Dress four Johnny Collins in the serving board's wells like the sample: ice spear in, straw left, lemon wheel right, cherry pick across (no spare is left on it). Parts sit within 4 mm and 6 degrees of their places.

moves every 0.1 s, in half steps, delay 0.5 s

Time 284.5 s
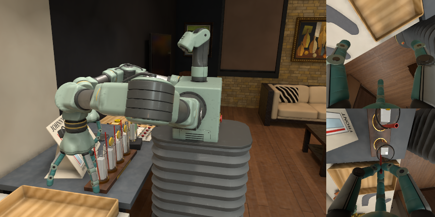C515 R425611517513599496573488433003t500492647i509505648m492505648e459545577 L442600418500600500522500597142t500582647i571459647m429459647e497531375

R504496501
R504492501
R508488499502500502500
R512486498503500504500
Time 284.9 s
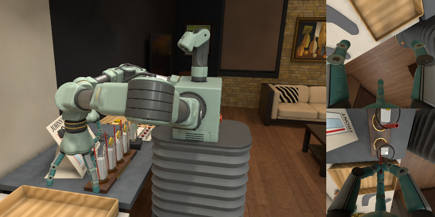C515 R425612517513599496573488433002t500492646i508504646m492504646e459545577 L442600418500600500522500597142t500582647i571459647m429459647e497531375

R519486492505500509500
R526488489504500513500
R530488488506500515500
R530490488506500517500
R528490489506500515500
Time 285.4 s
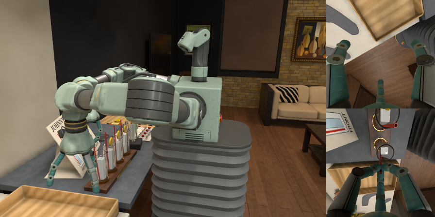C515 R425611517512599496573488433002t500492646i508504646m492504647e459544577 L442600419500600500522500597142t500582647i571459647m429459647e497531375

R521492491505500511500
R515494494503500506500
hold
hold
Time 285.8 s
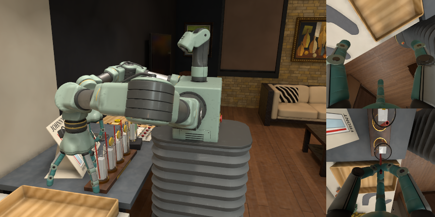C515 R428609515506600499574495433002t500492646i508504646m492504647e459541577 L442600418500600500522500597142t500582647i571459647m429459647e497531375

hold
R504498502
hold
hold
